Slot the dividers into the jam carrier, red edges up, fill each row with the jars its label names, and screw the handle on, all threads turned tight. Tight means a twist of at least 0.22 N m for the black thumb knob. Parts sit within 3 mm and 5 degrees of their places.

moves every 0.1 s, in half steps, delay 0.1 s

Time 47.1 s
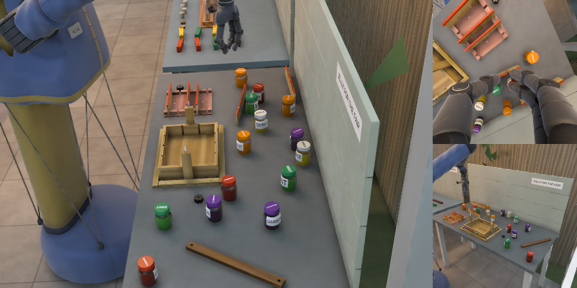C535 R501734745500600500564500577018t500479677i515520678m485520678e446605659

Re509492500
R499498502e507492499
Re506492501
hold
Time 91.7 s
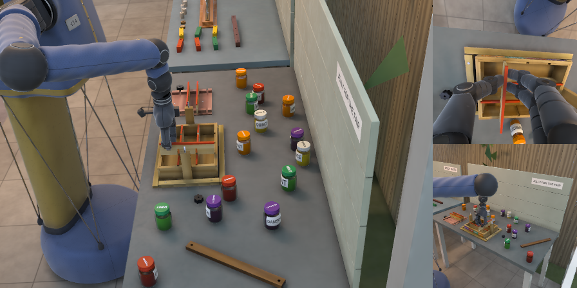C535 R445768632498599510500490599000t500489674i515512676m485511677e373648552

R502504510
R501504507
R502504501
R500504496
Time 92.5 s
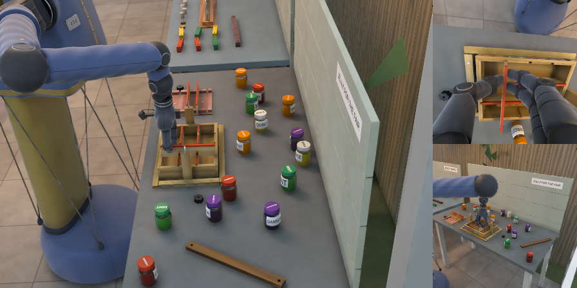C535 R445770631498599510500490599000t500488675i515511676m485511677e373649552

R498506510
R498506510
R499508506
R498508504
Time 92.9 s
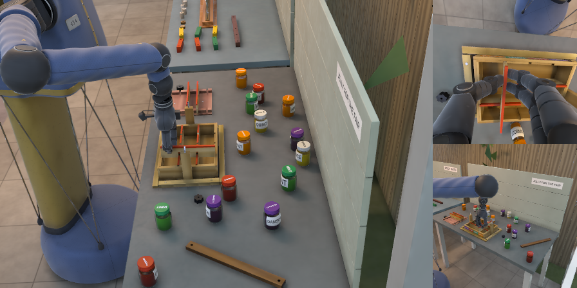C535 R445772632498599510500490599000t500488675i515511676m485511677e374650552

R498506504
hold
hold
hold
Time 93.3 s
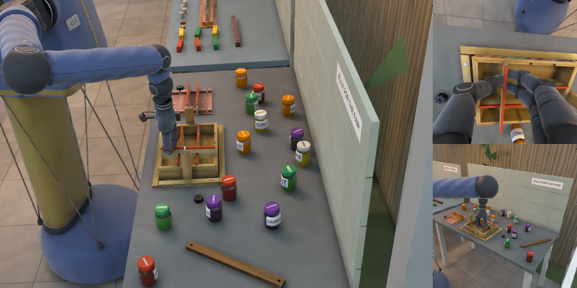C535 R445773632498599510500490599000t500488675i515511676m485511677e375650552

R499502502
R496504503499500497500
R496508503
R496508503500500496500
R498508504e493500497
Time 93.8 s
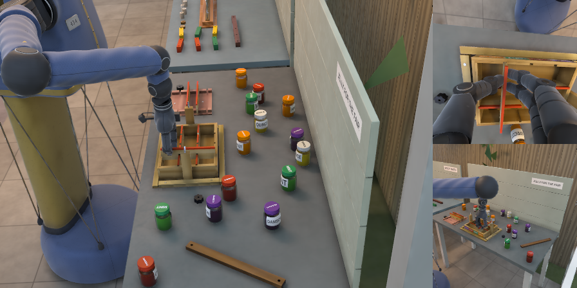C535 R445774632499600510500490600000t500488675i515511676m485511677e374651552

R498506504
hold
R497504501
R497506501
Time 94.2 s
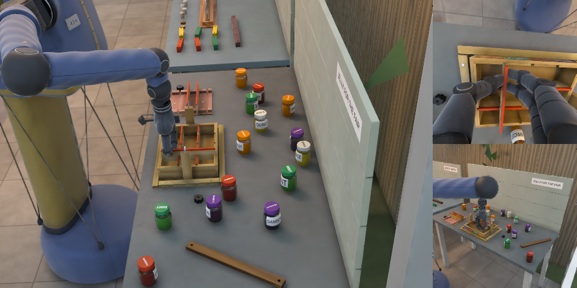C535 R445776632500600510500490600000t500488675i515511676m485511677e374651552

R496508503
R498508504
R499508502
R499508502
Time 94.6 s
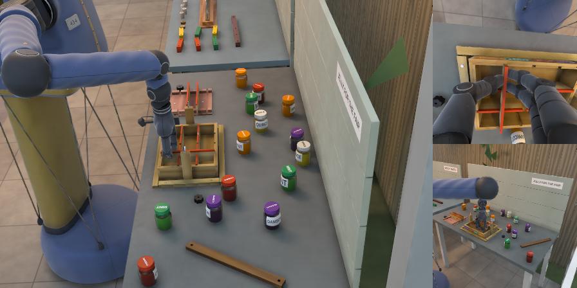C535 R445777632500599510500490599000t500488675i515511676m485511677e374652552

R499508502
R499508502
R498508504
R498508504
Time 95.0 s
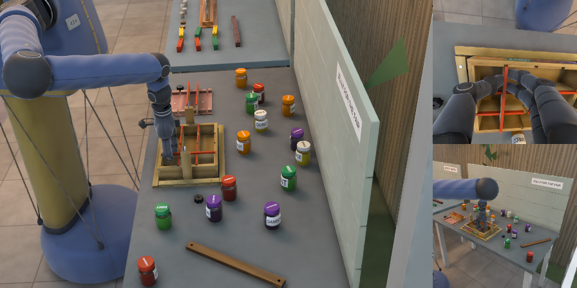C535 R445780632500599510500490599000t500488675i515511676m485511677e375653552

R499508502
R499506502
hold
hold
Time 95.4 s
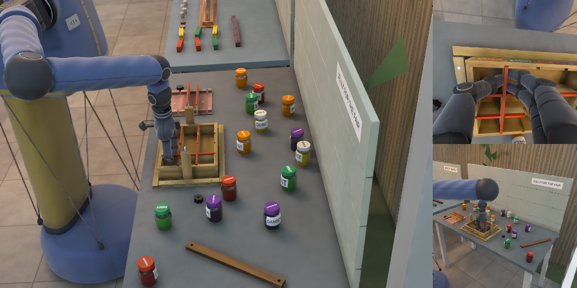C535 R445781632500600510500490600000t500489675i515511676m485511677e375654552

Rt500507497i500494498m500494497
Rt500499500i500499500m500499500
Rt500498500i500501500m500501500
Rt500498500i500503500m500503500
Rt500497500i500504500m500504500
Rt500498500
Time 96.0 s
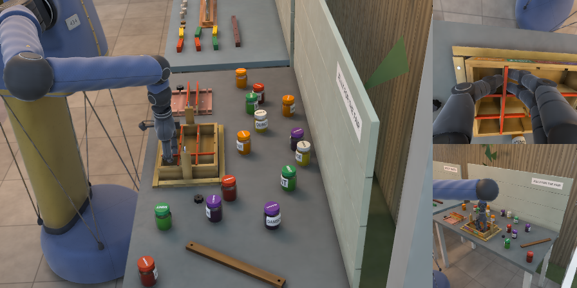C535 R445781632500599510500490599005t500486675i515514677m485513677e375654552

Rt500498500m500503500
Rt500497501i500502501m500503501
Rt500496501i500502501
Rt500497501i500503501m500502501
Rt500498501
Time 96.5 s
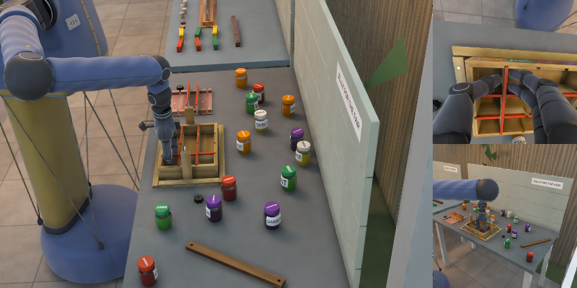C535 R445781632500599510500490599014t500481676i515517678m485518678e375655552

hold
Rm500501500
R499490502t500499500
R499470502
R500448504500494500500t500501500i500499500m500499500
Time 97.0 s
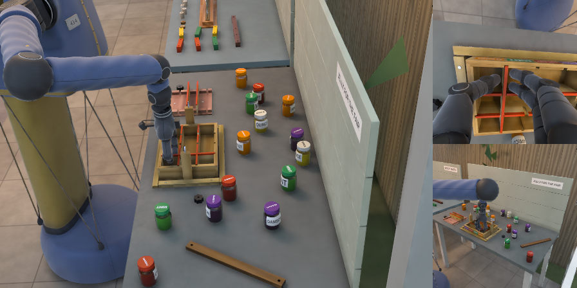C535 R445780632501599510500490599017t500479676i515519678m485519678e375654552

R498428508500484500500t500506498i500496499m500496499e493460506
R502414519500476500500t500502500i500499500m500498500e500450509
R508406535499470502500t500506498i500495498m500495498e519446516
R512410554499464502500t500498501i500501501m500501501e541444526
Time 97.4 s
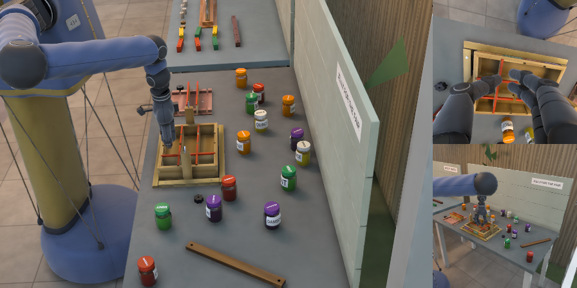C535 R445763635500599510486490599011t500483676i515517677m485516677e373646553

R516424574499464502500e561444535
R519444591499464502500e579450544
R519462600499464502500m500501500e591458552
R521476605500464500500e596468559
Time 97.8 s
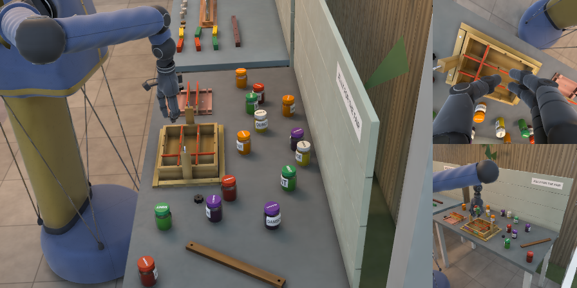C535 R449748652496600509460490591013t500481676i515517678m485517678e386634560

R522488608500464500500e598474564
R521496610500464500500e600482569
R521504610502464501500e597488572
R522508608502464501500e594492577
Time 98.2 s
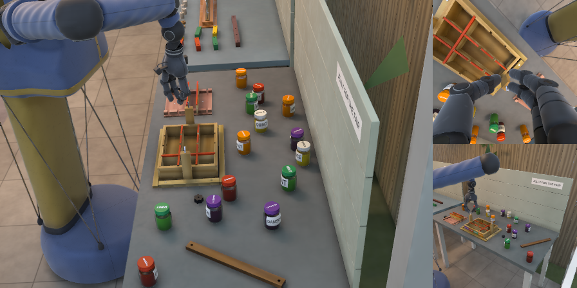C535 R453746675494600507436491577014t500481676i515517678m485517678e408628576

R523512606500464500500e593496584
R522512608501464498500e588498586
R520514609503466499500e582502589
R520516607501466498500e577504594
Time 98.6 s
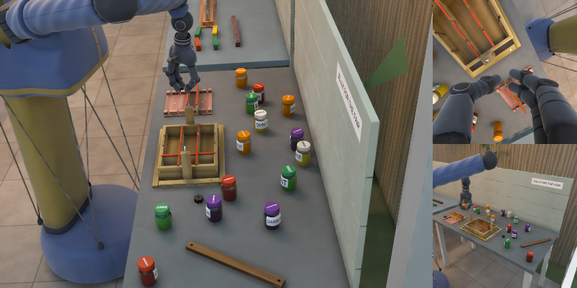C535 R458749699492600505418490556014t500481676i515517678m485517678e429626596

R521518605501464498500e573508598
R521522605500464500500e570510599
R521530605500466500500e567514602
R521540601501466498500e561522601
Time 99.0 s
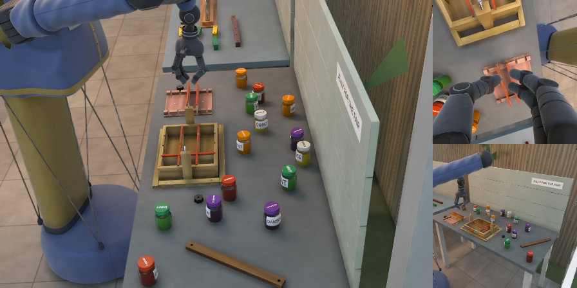C535 R462754722490599502406490532014t500481676i515517678m485517678e445627619

R519550595501464498500e554530596
R513556575501468498500e543534578
R507560545501474498500e530536554
R504550520501482498500e518528528
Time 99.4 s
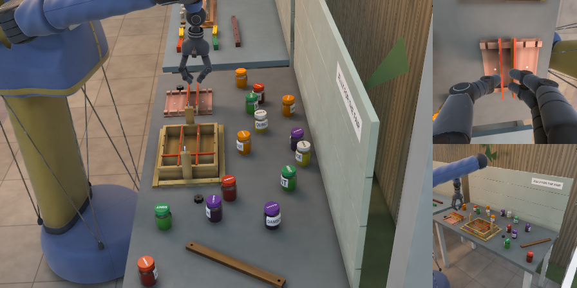C535 R466765740490599500401490508014t500481676i515517678m485517678e457633641

R499532506501490498500
R497512501501494498500
R497504501
hold
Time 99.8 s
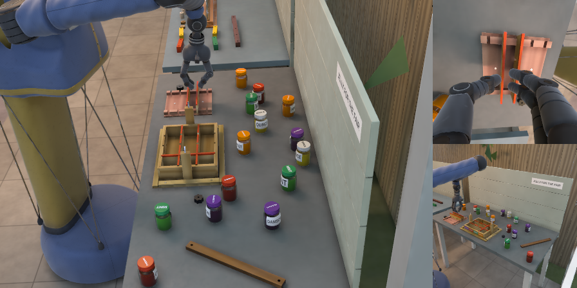C535 R466771741490600499400490500014t500481676i515517678m485517678e459637646

hold
hold
hold
R499512502
R499526502
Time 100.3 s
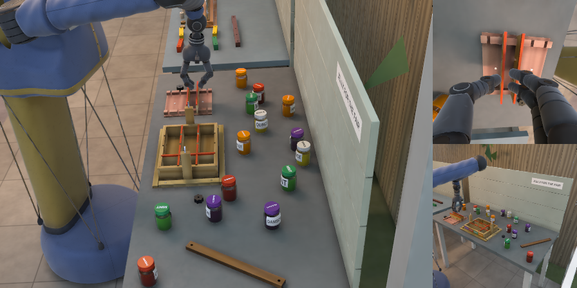C535 R466771741491600499400491500014t500481676i515517678m485517678e459637646

R499534502500502500500
R499534502i500499500
R500528500t500503499i500497499m500498499
R499520502t500499500i500499500m500500501
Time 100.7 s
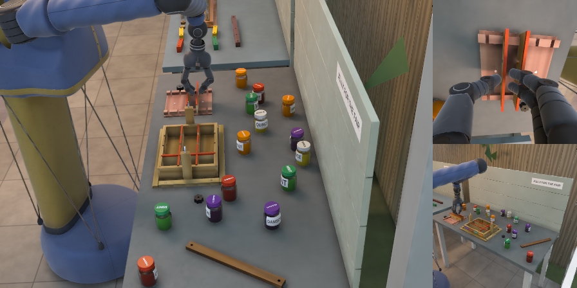C535 R466779741490600499400490501013t500481676i515517678m485517678e461642646

R499512502t500502499i500498499m500498499
Rt500500501i500501500m500500501
hold
Rt500502500i500497500m500497500
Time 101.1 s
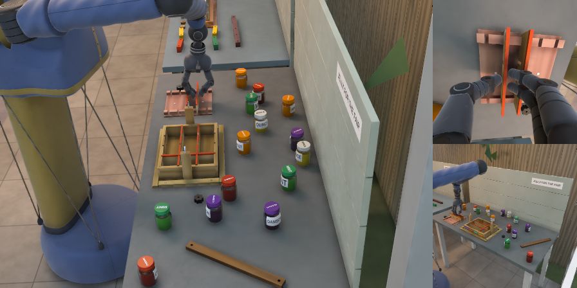C535 R466781741491600499400491501011t500482676i515516678m485516678e461644647

Rt500505500i500496500m500494499
Rt500505500i500496500m500494500
Rt500504500i500496500m500495500
Rt500499500i500496500m500501500
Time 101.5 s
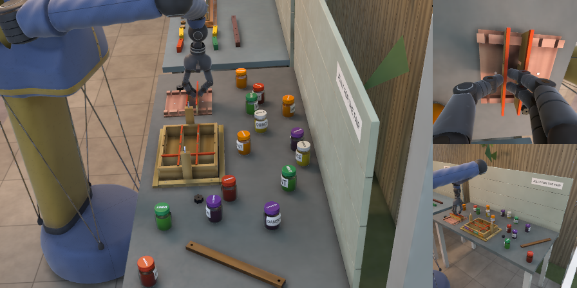C535 R466781741491600500400491501004t500486677i515513678m485512678e461644647

Rt500504498i500498499m500497498
Rt500511495i500494497m500491496
Rt500518492i500489495m500486495
Rt500519491i500487494m500485494
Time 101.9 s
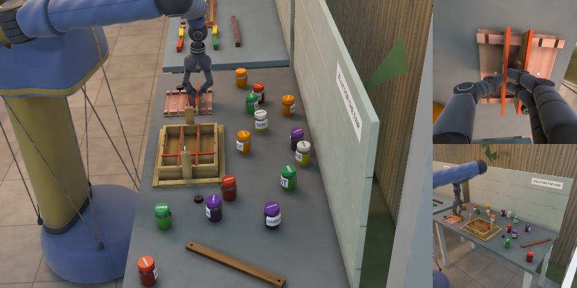C535 R466781741491600500400491501001t500487676i515511678m485511678e461644647

hold
hold
R499482502
R499462502500502500500
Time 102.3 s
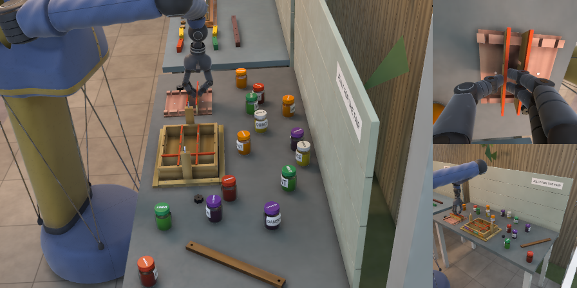C535 R466780741491600500400491501000t500488676i515511677m485511678e461644647

R498448499500508500500e488464488
R497442492500516500500e483460479
R496432476500526500500
R495430460499534502500
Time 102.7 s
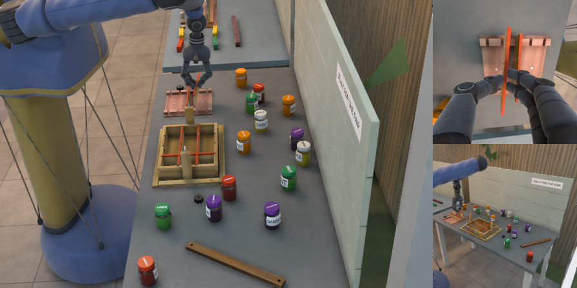C535 R466768740491600501401491509000t500488676i515511677m485510678e459637644

R495436445499536502500
R493444435499536502500
R492450428500536500500e451474417
R491456425500536500500e447474420
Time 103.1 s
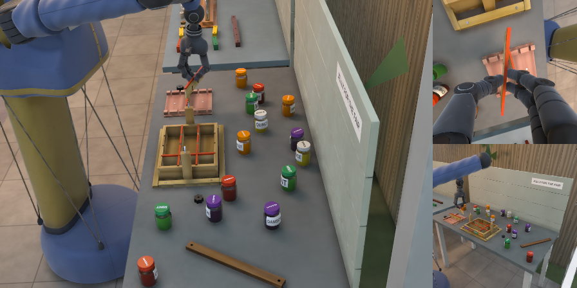C535 R465755727491600503407491536000t500488676i515511677m485510678e451630628

R490462422499536502500
R493466421499536502500
R491470421499536502500
R491472421497536501500e439488427
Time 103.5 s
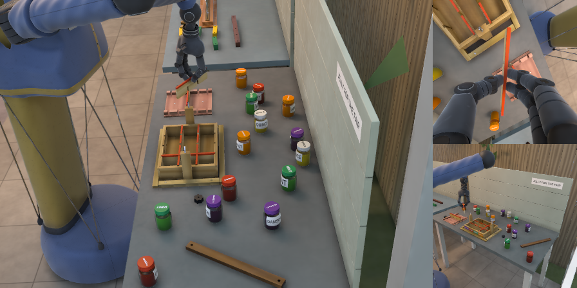C535 R464746709493600506421490560000t500488676i515511677m485510678e439626609

R492474419498536499500e434488429
R492478419498536499500e432496428
R489486415499536502500e433504431
R492492414499536502500e432510433
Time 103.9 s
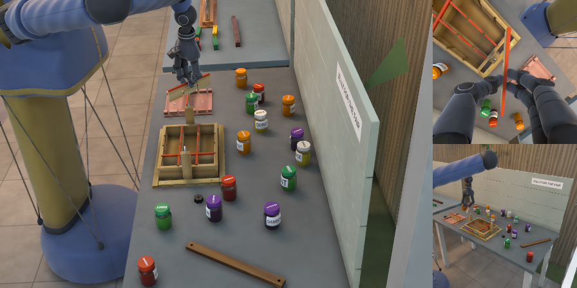C535 R463741690495600508441491580000t500488676i515511677m485510678e424625592

R491504416499536502500e434518438
R491520421498536499500e441526443
R492540432498536499500e452536451
R493558444498536499500e467544462
